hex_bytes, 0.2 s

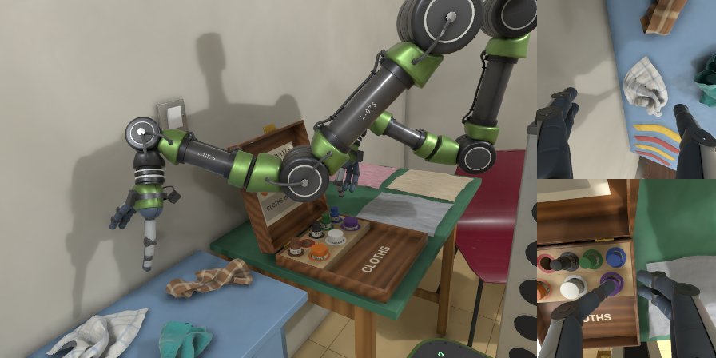R 195 446 1061, -8 99 6, 62 0 79, 28, tips 0 -24 145, 12 22 146, -12 22 146. L -340 384 720, -48 88 0, 62 33 -71, 126, tips 0 75 145, 12 -74 147, -12 -74 147. Base. Camera 1357, -3 34 94, 100 10 0

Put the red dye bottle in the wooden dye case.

92796785973F8E374FC60800800800800800800800800800800800800800800800000800800800800800800800800800800800800
